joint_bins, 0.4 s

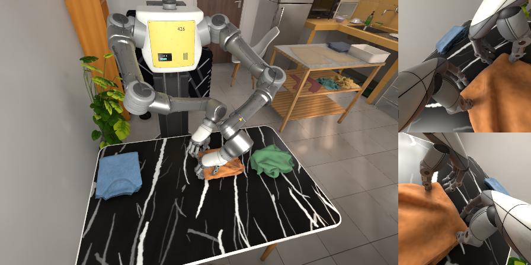R joints 71 7 -97 96 58 -109 168, 500 65 761, 0 0 -100, 51 -86 0, 34, tips 14 26 134, 25 76 135, 6 76 136, -11 77 132. L joints 60 39 -73 85 101 -52 -55, 619 72 760, 0 1 -100, 17 98 1, 34, tips 14 -26 134, 25 -76 135, 7 -76 135, -11 -77 131. Torso joints 717. Base. Camera 1094 -113 1461, -71 20 -67, 23 97 4

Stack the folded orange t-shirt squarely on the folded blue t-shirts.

127 127 127 126 127 129 127 86 128 128 128 127 128 128 128 128 128 128 128 128 127 127 128 126 128 128 126 86 128 128 128 128 128 128 128 128 128 128 128 128 128 128 128 128
